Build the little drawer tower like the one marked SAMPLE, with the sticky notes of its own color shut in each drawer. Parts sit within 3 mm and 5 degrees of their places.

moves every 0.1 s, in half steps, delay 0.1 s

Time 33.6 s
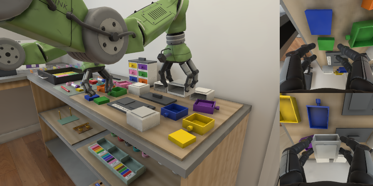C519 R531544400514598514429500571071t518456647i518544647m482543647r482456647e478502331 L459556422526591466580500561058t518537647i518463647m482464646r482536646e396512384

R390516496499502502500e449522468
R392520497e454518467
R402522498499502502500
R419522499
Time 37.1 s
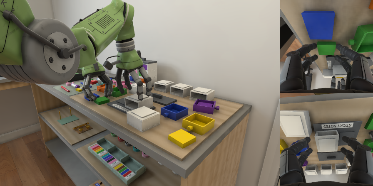C519 R497547395514598513434500575084t518450647i518550647m482550647r482450647e463506317 L459561422525591467580500561049t518533647i518467646m482468646r482532646e396514383

R503494482497532503500i500501500m500501500 Lt500496499i500507499m500506499r500494499
R506496481499534504500 L501500498
R504498480499536504500 Lt500494499i500508499m500506499r500494499
R504498480499536504500 L499496498i500508499
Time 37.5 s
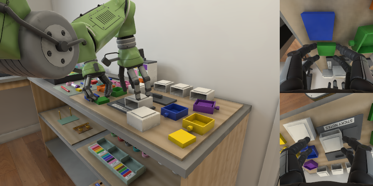C519 R498546391514599508454499589085t518449647i518551647m482551647r482449647e463504316 L459562422525591467580500561048t518531646i518468646m482473646r482527646e395514383

R504500480497534503500 L499488498
R506500481497534503500 L500476500
R506500481499536504500 L501462502
R504498480501536504500 L503454505503498503500t500496499i500506499m500498500r500502500
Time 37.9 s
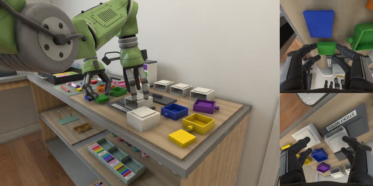C519 R499546387513599503480500598085t518449647i518551647m482551647r482449647e463502316 L459558422525591467580500561047t518531646i518468647m482476645r482524645e396513383

R504498478501534504500 L511458518508496507500
R504500478499534504500e501496496 L520468531514492510500t500497500i500505500m500497501r500503501
R506500481498536506500e502498499 L528474546518490516500t500496499i500507499m500499500r500501500
R505500483501536504500 L533478556521488519500t500495500i500508499m500501500r500499500
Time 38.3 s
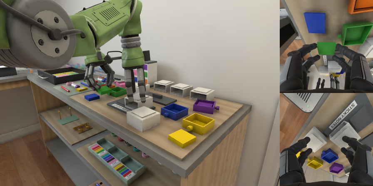C519 R500546383509600500507500600085t518449647i518551647m482551647r482449647e463500314 L462550428521595475577500564048t518531647i518468647m482474646r482526646e399510386

R506500481501534504500 L536482559523488520500t500494499i500509498m500503499r500497499
R504500480501534504500 L534486554523488520500
R504500478501536504500 L529488549521490519500m500501500r500499500
R504500478501536502500 L524492539516492515500t500495499i500506499m500499501r500501501
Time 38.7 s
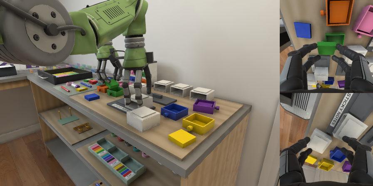C519 R502546378505600498537500593085t518449647i518551647m482551647r482449647e463498312 L470547442505600494570501571047t518531647i518469647m482476645r482524645e412504395

R504504480503534503500 L517494526512494510500t500496499i500505499m500497501r500503501
R504506480503534505500 L507496517508496507500i500504499
R504510480503534505500 L502496507t500497499m500497500r500503500
R504514480501534502500 L500498500
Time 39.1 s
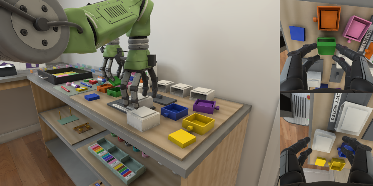C519 R503548375502600499557500582085t518449647i518551647m482551647r482449647e462497310 L473546447500600500568500573048t518531647i518468647m482474646r482526646e416502398

R503514482501530502500 Lt500496499i500507499m500501500r500499500
R503512484501526502500 Lt500494499i500509498m500504499r500496499
R502508488502518501500
R500504492502512501500
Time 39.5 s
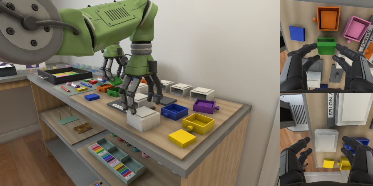C519 R503551371500600500574500567085t518449647i518551647m482551647r482449647e461497308 L473546447500600500568500573047t518531647i518468646m482475646r482525646e416502398

hold
Li500508499
Li500507499m500499500r500501500
Lt500495499
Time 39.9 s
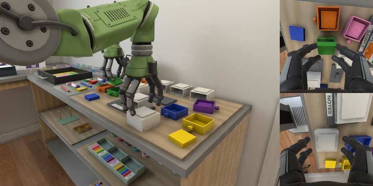C519 R504551371499600500576500565085t518449647i518551647m482551647r482449647e460497307 L473546447500600500568500573047t518531647i518468646m482477645r482523645e416502398

L501500498i500506499m500498501r500502501
L502512494500498500500
L505526491i500507499m500500501r500500501
L505538489m500501500r500499500
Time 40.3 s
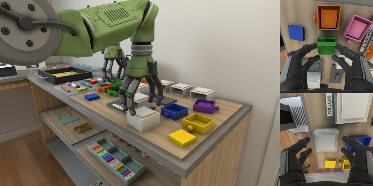C519 R504551371499600500576500565085t518449647i518551647m482551647r482449647e460497307 L473548446500600500567500574047t518531647i518468647m482475646r482525646e416503398

L507540490t500496500i500505500m500501500r500499500
L507532492t500499500i500502500m500499500r500501500
L504520495t500501500i500499500
Lt500502500m500498500r500502500
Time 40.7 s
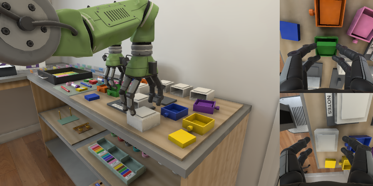C519 R504551371499600500576500565085t518449647i518551647m482551647r482449647e460497307 L475556444499600500567500574048t518532647i518467647m482475646r482525646e416506397

Lt500502500i500498500m500497500r500503500
Lt500502500i500498500m500496500r500504500
Lt500504500i500495500m500493500r500507500
Lt500503500i500497500m500492501r500508501
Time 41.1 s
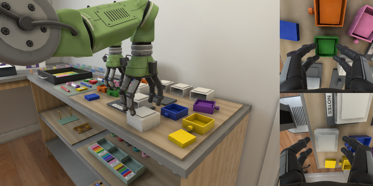C519 R504551371499600501576500565085t518449647i518551647m482551647r482449647e460497307 L475557444500600500567500574053t518534647i518466647m482472646r482528646e416507396

Li500499500
L499500498
Lm500498500r500502500
hold
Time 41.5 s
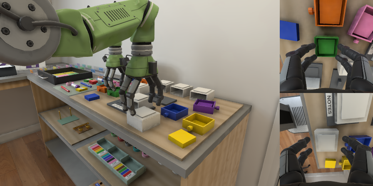C519 R504551371499600500576500565085t518449647i518551647m482551647r482449647e460497307 L475557444500600500567500574057t518537647i518463647m482465647r482535647e416507396

hold
R501512498498502499500 L498484499
R502524499t500503500i500498500m500498500r500502500 L498472501500498500500
R501526498t500505500i500495500m500495500r500505500 L496468505500492500500
R501522498501500498500t500505500 L495470509500486500500t500502500i500498500m500497500r500503500
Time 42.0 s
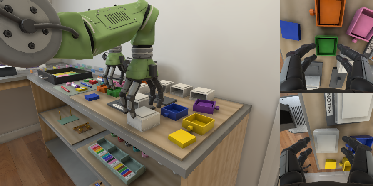C519 R504554371499600500577501564085t518450647i518551647m482551647r482449647e461498308 L475554444500600500567500574057t518537647i518464647m482464647r482536647e416506397

R499512498i500495500m500495500r500505500 L492478514500478500500t500507500i500492500m500492500r500508500
Ri500495500m500495500r500505500 L488486519500470500500
R498500499t500501500 L485492521500466500500
Rt500502500 L487492521500464500500
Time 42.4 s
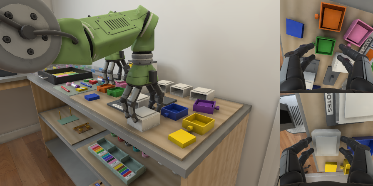C519 R504557370500600500577500564074t518454647i518545647m482545647r482455647e460499307 L473549448500600500554500584068t518542647i518458647m482458647r482542647e417504398

Rt500504500m500500499r500500499 L487492523500464500500
R499496498t500502500i500495500m500495500r500506500 L487492523500464500500
R499486498t500503500i500492500m500492500r500508500 L487492523500464500500
R498470499500498500500m500492500 L487492523502464501500
